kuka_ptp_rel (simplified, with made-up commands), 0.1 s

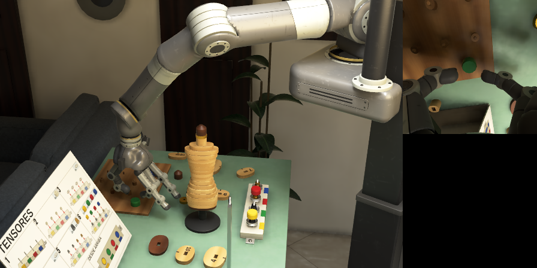R joints -61 85 -40 77 55 50 149, 551 345 46, 0 0 -100, -97 -24 0, 36, tips 0 -31 157, 30 125 157, 0 29 160, -30 122 159. Torso joints 970. Base. Camera -520 1336 981, 56 -69 -45, -78 -63 -1

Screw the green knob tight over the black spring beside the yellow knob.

PTP_REL {A1 0.30, A2 0.84, A3 0.26, A4 -0.73, A5 0.32, A6 -0.36, A7 0.13}
